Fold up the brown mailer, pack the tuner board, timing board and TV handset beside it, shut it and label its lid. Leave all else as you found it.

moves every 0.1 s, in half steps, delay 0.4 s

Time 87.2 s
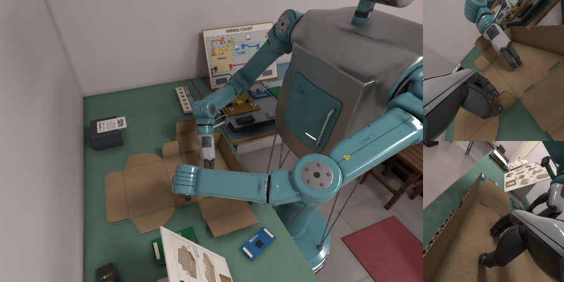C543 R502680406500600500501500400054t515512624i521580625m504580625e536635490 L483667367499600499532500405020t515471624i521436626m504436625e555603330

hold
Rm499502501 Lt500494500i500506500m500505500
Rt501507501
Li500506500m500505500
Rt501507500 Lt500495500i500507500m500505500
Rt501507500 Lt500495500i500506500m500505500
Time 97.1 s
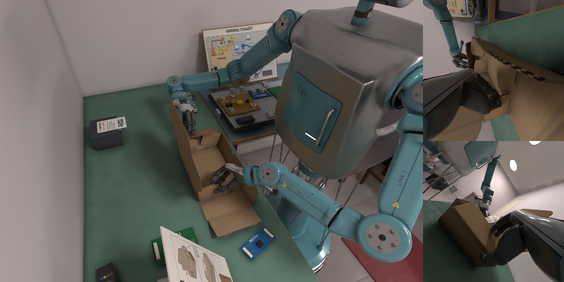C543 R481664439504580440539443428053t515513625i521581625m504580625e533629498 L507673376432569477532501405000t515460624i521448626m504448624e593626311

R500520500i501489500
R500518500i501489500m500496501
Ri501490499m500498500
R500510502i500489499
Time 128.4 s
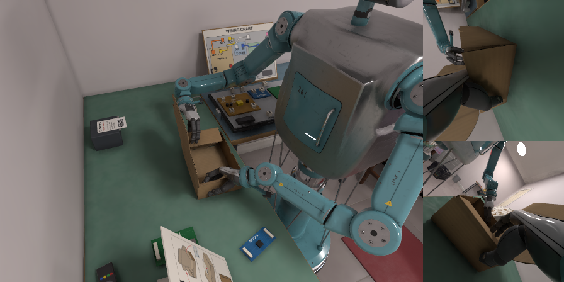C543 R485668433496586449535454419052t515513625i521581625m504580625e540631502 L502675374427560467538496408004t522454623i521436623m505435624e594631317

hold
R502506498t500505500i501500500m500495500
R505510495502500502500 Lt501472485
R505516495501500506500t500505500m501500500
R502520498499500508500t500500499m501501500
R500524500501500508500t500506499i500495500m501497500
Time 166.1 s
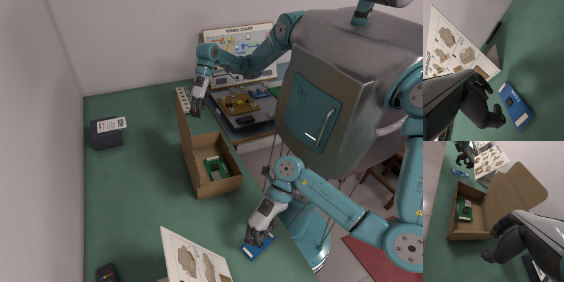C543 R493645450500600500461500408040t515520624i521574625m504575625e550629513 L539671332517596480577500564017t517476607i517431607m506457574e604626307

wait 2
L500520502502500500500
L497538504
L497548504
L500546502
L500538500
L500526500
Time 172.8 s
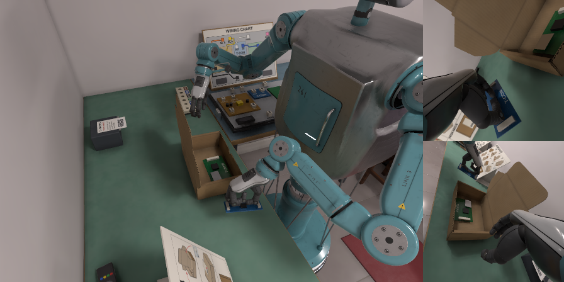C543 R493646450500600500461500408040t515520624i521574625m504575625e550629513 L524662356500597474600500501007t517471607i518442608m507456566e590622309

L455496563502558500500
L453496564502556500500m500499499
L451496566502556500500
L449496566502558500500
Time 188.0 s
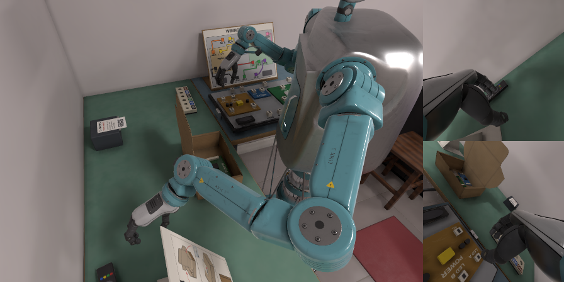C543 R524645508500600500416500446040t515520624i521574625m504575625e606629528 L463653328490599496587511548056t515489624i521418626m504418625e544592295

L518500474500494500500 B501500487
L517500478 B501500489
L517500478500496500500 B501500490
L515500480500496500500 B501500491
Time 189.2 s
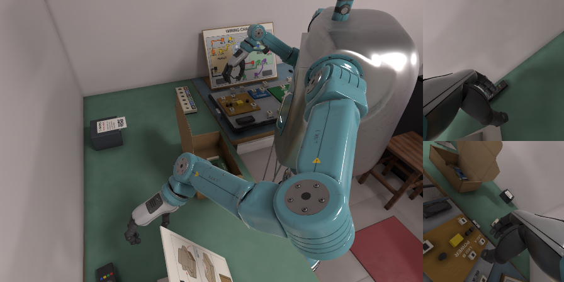C543 R532646515500600500411500455040t515520624i521574625m504575625e615629526 L463653328491599495587510548056t515489624i521418626m504418625e537579295

hold
hold
hold
hold
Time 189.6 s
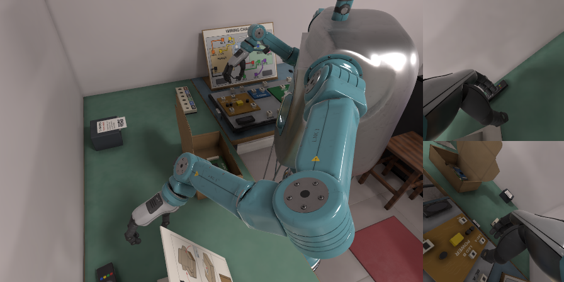C543 R532646515500600500411500455040t515520624i521574625m504575625e615629527 L463653328491599495587510548056t515489624i521418626m504418625e537578295

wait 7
Le506512499
hold
Le510518497
Le512524498
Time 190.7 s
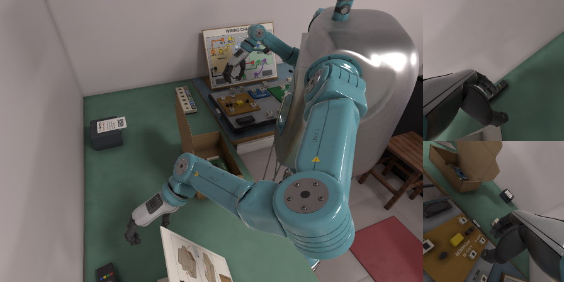C543 R532646515500600500411500455040t515520624i521574625m504575625e615629527 L463653328491599495587510548056t515489624i521418626m504418625e537578295

Le518536498
Le522546501
Le528560504
Le531574510
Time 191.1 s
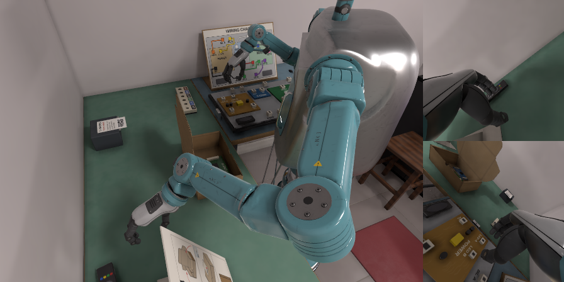C543 R532646515500600500411500455040t515520624i521574625m504575625e615629527 L463653328491599495587510548056t515489624i521418626m504418625e539582295

Le534582517
Le533586527
Le532586535
L500500500e527584542
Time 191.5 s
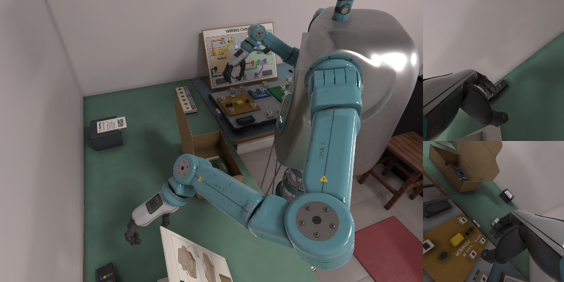C543 R532646515500600500411500455040t515520624i521574625m504575625e615629527 L463653328491599495587510548056t515489624i521418626m504418625e545594295

Le524582550
L498500500e519578557
Le516574563
L500500498e511568568
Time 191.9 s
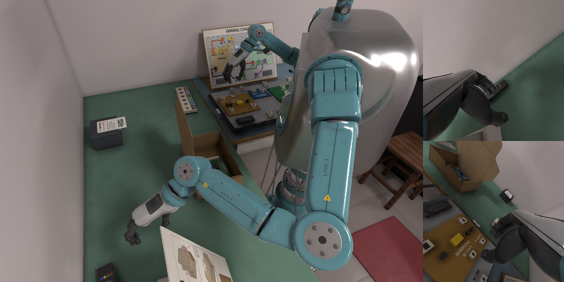C543 R532645515500600500411500455040t515520624i521574625m504575625e615629527 L463653328491600495587510548056t515489624i521418626m504418625e551612302

Le508556562
hold
hold
L500500500
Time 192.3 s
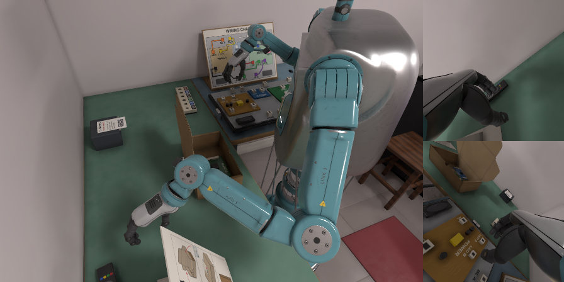C543 R532646515500600500411500455040t515520624i521574625m504575625e615629527 L463653328491600496587510548056t515489624i521418626m504418625e555628315

hold
hold
L483510490494498497500
L467520475487498494500
L450528463481498491500
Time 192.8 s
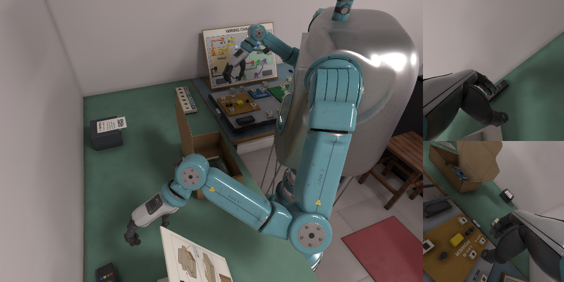C543 R532645515500600500411500455040t515520624i521574625m504575625e615629527 L463653328491599495587510548056t515489624i521418626m504418625e555631319

L443532458479498489500
L439536456478498487500
L439536456477498489500
L439536456477500489500
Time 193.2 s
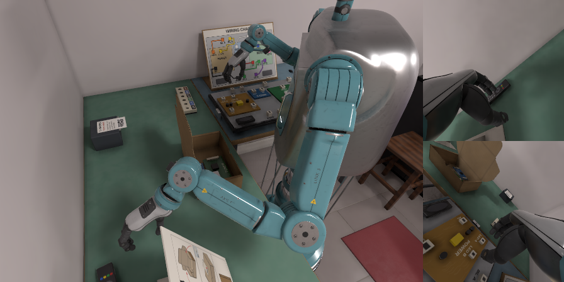C543 R532645515500600500411500455040t515520624i521574625m504575625e615629527 L457657323495599487587511548056t515489624i521418626m504418625e549630320

L441536456477500489500
L448530463481498491500
L461524473487498494500
L478514485492500497500
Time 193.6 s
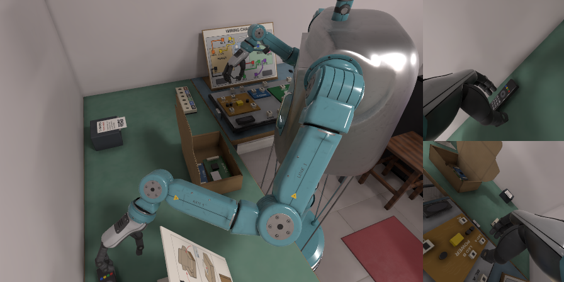C543 R532645515500600500411500455040t515520624i521574625m504575625e615629527 L445665313505596471587510548056t515489624i521418626m504418625e536627323

hold
L500500500
hold
hold
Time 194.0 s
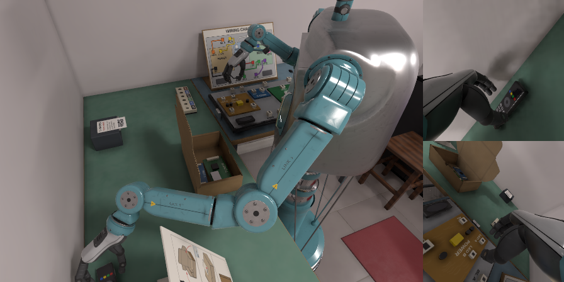C543 R532646515500600500411500455040t515520624i521574625m504575625e615629527 L437669307511592461587510548056t515489624i521418626m504418625e526624328

hold
hold
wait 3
L498516500
L494532499500502500500
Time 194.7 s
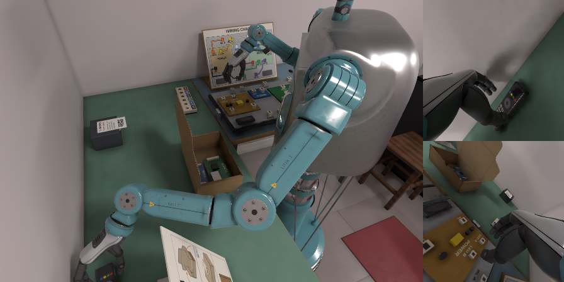C543 R532646515500600500411500455040t515520624i521574625m504575625e615629527 L437669307510592461587511547056t515489624i521418626m504418625e526624328

L494540501
L496538501
L500532500
L500522500
L500512500
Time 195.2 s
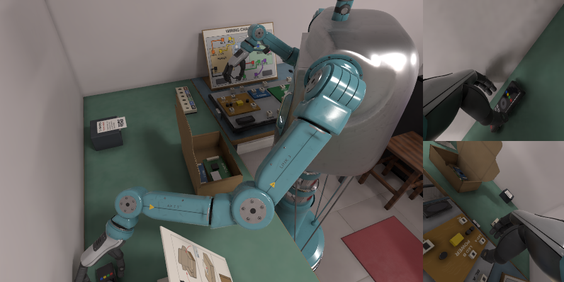C543 R532646515500600500411500455040t515520624i521574625m504575625e615629527 L436675306510592461588510547056t515489624i521418626m504418625e525624330

L502508500
hold
hold
Lt501494500i500505500m500506500
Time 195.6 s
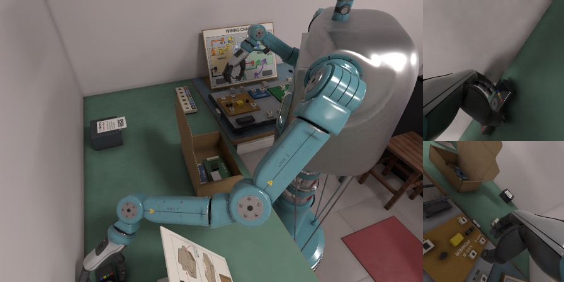C543 R532645515500600500411500455040t515520624i521574625m504575625e615629527 L435679307510592461588511546056t514489624i521418626m504418625e524625332

Lt501488500i500511500m500511500
Li500512500m500512500
Lt502488500i500506500m500505500
Lt502499500i500505500m500502500
Lt503489498i500507498m500504498
Lt504477495i499515496m500508497
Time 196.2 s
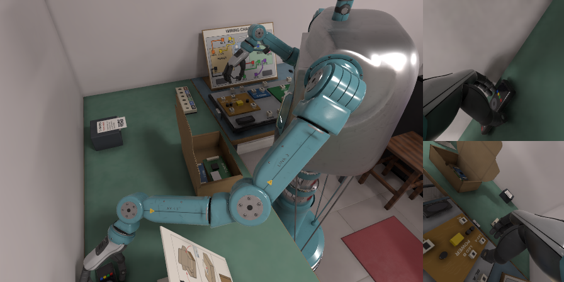C543 R532646515500600500411500455040t515520624i521574625m504575625e615629527 L436679307510592461588510547045t513485624i521424626m504425625e524625332

Lt505466490i499520493m500511496
Li499519494
Lt505465490i499521494m500511497
hold
Lm500512497
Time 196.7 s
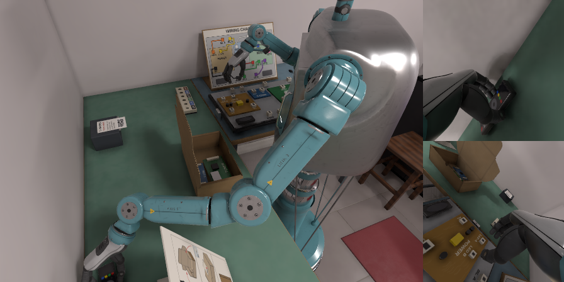C543 R532646515500600500411500455040t515520624i521574625m504575625e615629527 L436679307510592461588510547036t513481624i521431625m504429625e525625332

Lt506467490i500520494m500511497
Lt505470491i500518494
Lt505472493i500517495m501509497
Lt505474493i500516495
L500502498t505475494i500515496
L500498498t504476494m500508498
L500494500i499514496
L500486500t503479496i499512497m500507498
L500478500t502483497i499510498m500506499
L500470500m500506498
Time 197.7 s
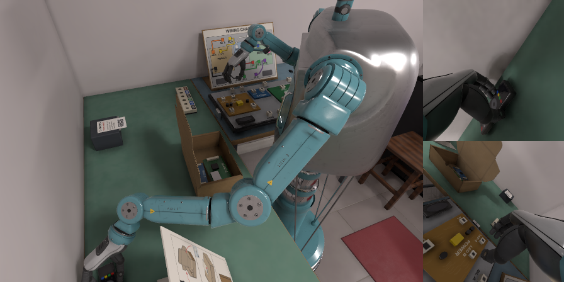C543 R532646515500600500411500455040t515520624i521574625m504575625e615629527 L436679306510592461588510547036t513481624i522430625m505429625e525625332

L500464500t502482496
L500458500t502480496i499512497m500507498
L500456500t502477495i499514496m500508498
L500456500t502473493i499517495m500509497
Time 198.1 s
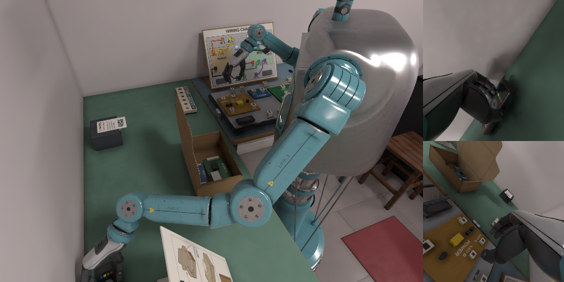C543 R532645515500600500411500455040t515520624i521574625m504575625e615629527 L436676307510592461588511547037t514481624i521430625m505429626e525625330

L500464500t502471492i500518495m500510497
L500482500
hold
hold
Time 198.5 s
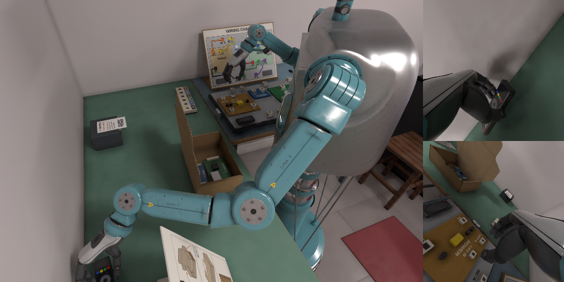C543 R532645515500600500411500455040t515520624i521574625m504575625e615629527 L436667307510592461588511546036t514481624i521430625m504429626e525623328

Lt503473493i499517495
hold
Lt503474494i499516496m500509497
Lt502475494i499515496
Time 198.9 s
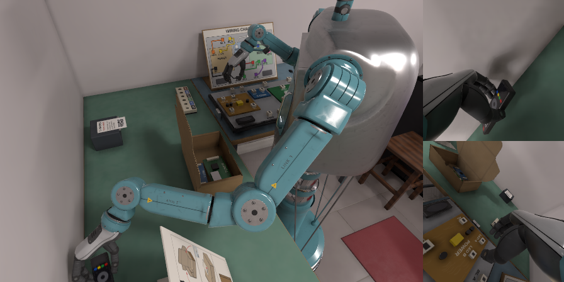C543 R532645515500600500411500455040t515520624i521574625m504575625e615629527 L436664306510592461588511547036t513481624i522430625m504429626e525623327

hold
L505494507t502476494
L515480520502500500500
L527464536504500503500
L536454547504500503500
L539448552504500501500
L541444556506500501500e513502490
L543440556
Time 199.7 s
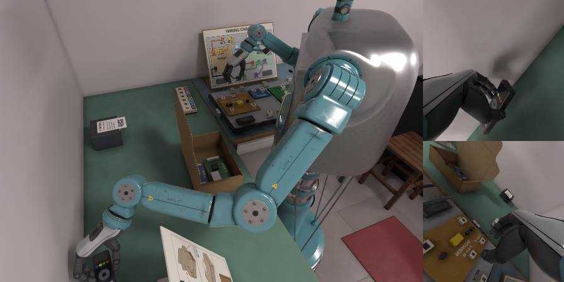C543 R532646515500600500411500455040t515520624i521574625m504575625e615629527 L438661309509592462588511547036t513481624i522430625m504429626e528624326

L543438556504500501500
L543436558504502503500
L543436558
L539444552502500500500
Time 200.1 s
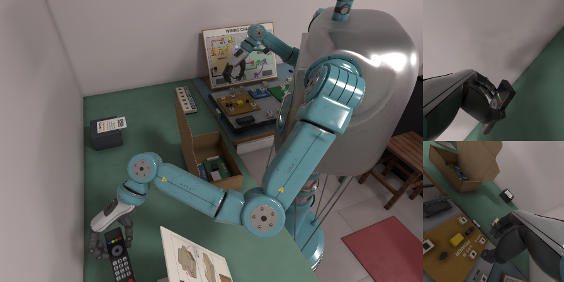C543 R532646515500600500411500455040t515520624i521574625m504575625e615629527 L446650321507593465588511546036t513481624i522430625m504429626e531625324

L529458538
L519470527502500500500
L515472522502500500500e492514533
L513472524502500500500e495548596
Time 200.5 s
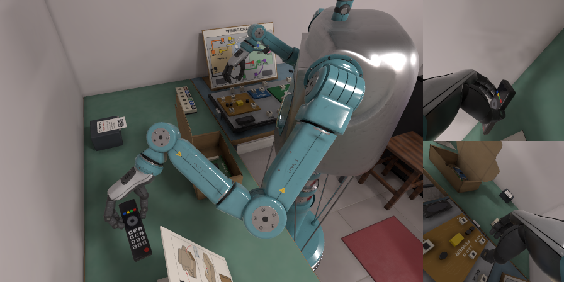C543 R532645515500600500411500455040t515520624i521574625m504575625e615629527 L455637333505594467588512546036t513481624i522430625m504429626e530626326

L519472527e496558637
L524472529e494542632
L519476521500500500500e493518594
L509488509e496506546
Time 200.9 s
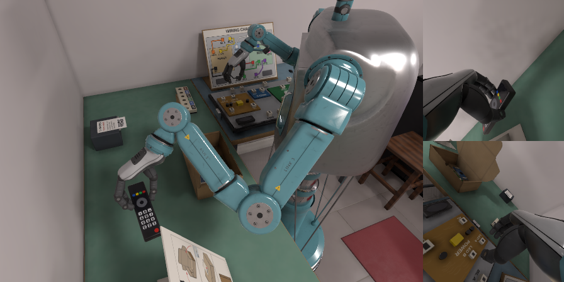C543 R532645515500600500411500455040t515520624i521574625m504575625e615629526 L459630339504595468588512546036t513481624i522430625m504429626e529630336

L502496502
hold
hold
hold
